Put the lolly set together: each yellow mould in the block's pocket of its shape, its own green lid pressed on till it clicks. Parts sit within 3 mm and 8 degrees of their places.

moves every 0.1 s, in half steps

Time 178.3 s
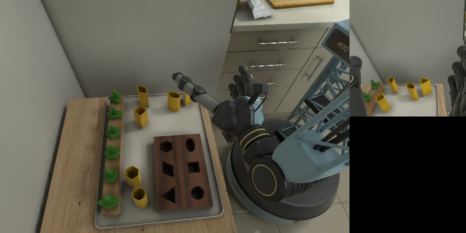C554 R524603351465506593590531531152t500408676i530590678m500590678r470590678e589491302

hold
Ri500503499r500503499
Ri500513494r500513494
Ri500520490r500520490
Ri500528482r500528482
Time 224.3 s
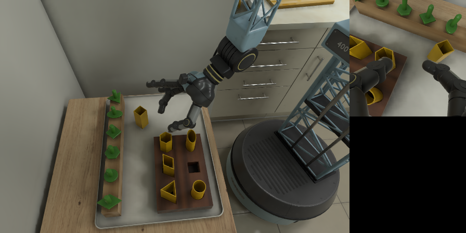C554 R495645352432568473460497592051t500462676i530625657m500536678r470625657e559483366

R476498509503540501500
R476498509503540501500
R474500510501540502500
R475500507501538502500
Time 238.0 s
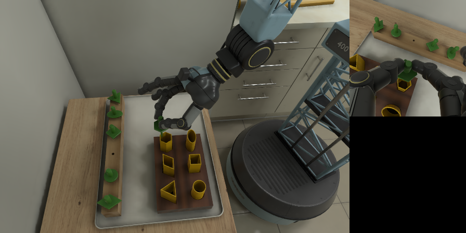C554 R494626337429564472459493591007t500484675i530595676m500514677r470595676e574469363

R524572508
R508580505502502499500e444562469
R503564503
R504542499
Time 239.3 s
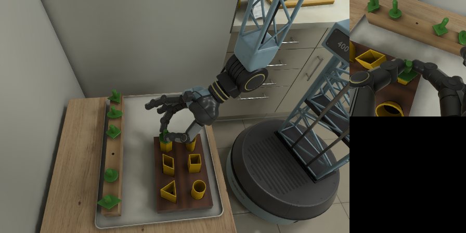C554 R496644338428564474460492591008t500484675i530595676m500515677r470595676e560485357

R500500500t500499500m500500501
R500500500m500501500
Rt500499500
Rt500499500m500500499
Rt500497500m500502499
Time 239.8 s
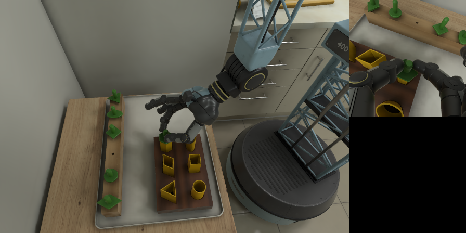C554 R496644338429565474460493591013t500482675i530595676m500518678r470595676e560484357

Rt500493500i500510495m500506500r500510495
Rt500492500i500517491m500507500r500517491
Rt500495500i500517491m500504500r500517490
R500486500i500516489r500516489
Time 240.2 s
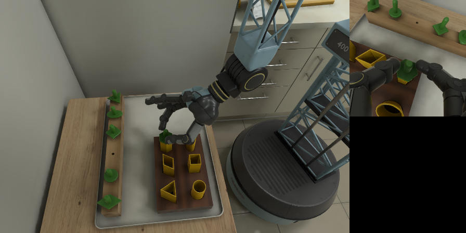C554 R496644338429565474460493591025t500475675i530611668m500523678r470611668e560484357

R500458500t500496500i500514489m500504500r500514489
R491434510500502500500i500511491r500511491
R472424527500508500500i500508494r500507494
R451434548500512500500i500504497r500504497
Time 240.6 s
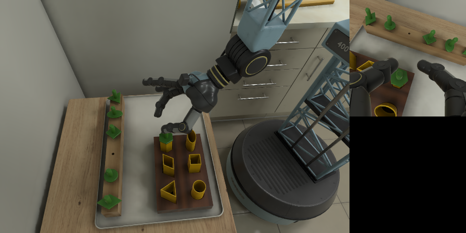C554 R492630341427565477463493593032t500472675i530624657m500527678r470623658e568474361

R434454563498516501500e520476527
R423474573498520501500
R419488575500522500500
R419498577501522502500
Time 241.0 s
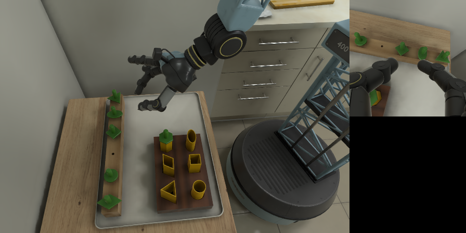C554 R475625357425564487477493597032t500471675i530625657m500527678r470625657e570472367

R419504577501522502500t500499500
R421514576500522500500
R423522575498522501500
R427536569499520503500e451552501
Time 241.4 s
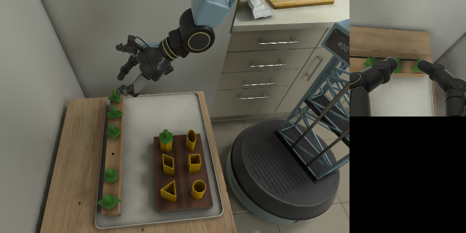C554 R458629374423564498493494600033t500471675i530625657m500527678r470625657e563478371

R435556560501516502500
R450568544501512502500
R474566527501508502500
R491548512
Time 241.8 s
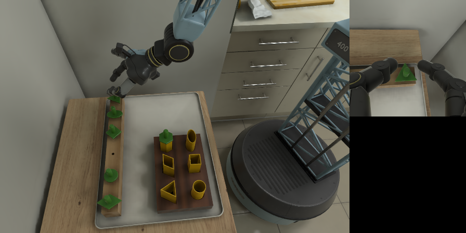C554 R449642383423564504500494600033t500471675i530625657m500527678r470625657e552491372

R500524500
R499506498500502500500
hold
hold
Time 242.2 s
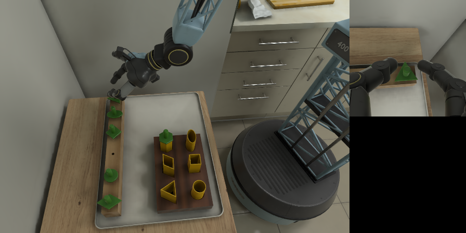C554 R449644383423564504501494600033t500470675i530625657m500527678r470625657e550494371

R502518499t500502500m500497500
R503536501t500504500m500496500
R500538500m500496500
R500528500t500504500m500496500
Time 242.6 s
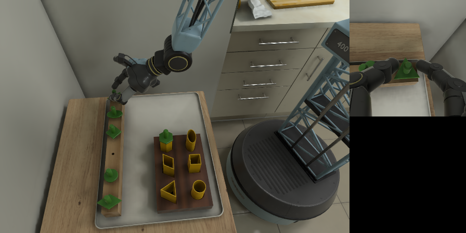C554 R449650383423564505501494600027t500474675i530625657m500524678r470625657e547498371

R502514499t500504500m500496500
Rt500504500m500496500
Rt500504500m500496500
Rt500504500m500496500
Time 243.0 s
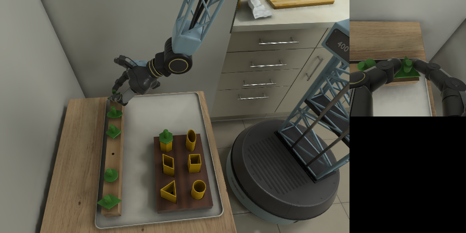C554 R449651383423564505501494600018t500478675i530625657m500519678r470625657e546500371

Rt500504500m500496500
Rt500504500m500496500
Rt500504500m500495500
Rt500499500m500499500
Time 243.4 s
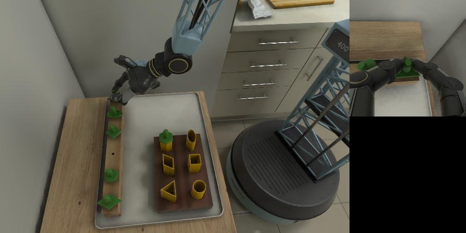C554 R449651383423564505501494600012t500481676i530625657m500516678r470625657e546500371

R500496500t500506498i500498501m500489496r500497503
R500474500t500513494i500495505m500478489r500493506e514480491
R500446500t500520491i500493506m500470484e527460492
R502424499i500492506m500472485r500492506
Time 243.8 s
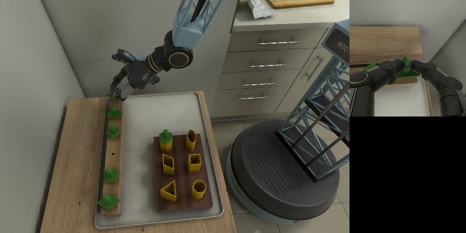C554 R449644383423563505501494600008t500482675i530619662m500514677r470618662e549495370

R503416497t500519492i500492506m500472486r500492506
R511420477i500492506r500492506
R523430453i500492505r500492505
R535450432i500492505m500471485r500492505
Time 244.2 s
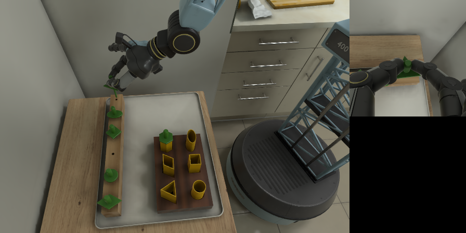C554 R453627376423563504501494600008t500483675i530609669m500514677r470609669e559482368

R540468417i500492505r500492505
R545482409i500492505r500492505
R548490405i500492505r500492504e540486413
R548494404e541492408
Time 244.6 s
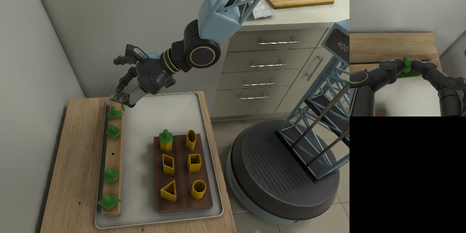C554 R463624356423564504501495600008t500483675i530600674m500514677r470599674e568477353

R547496402e541494415
R549500403i500499500r500496501e542496418
R551502400e545500420
R550502398502502499500e549502420
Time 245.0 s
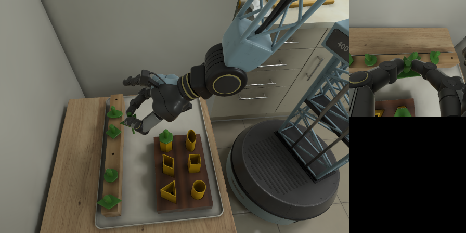C554 R473623335423563504501494600008t500483675i530598675m500514677r470595676e577476336

R551500400i500498501e553504423
R551500400e555504424
R549500401e558508425
R549500401e559508429
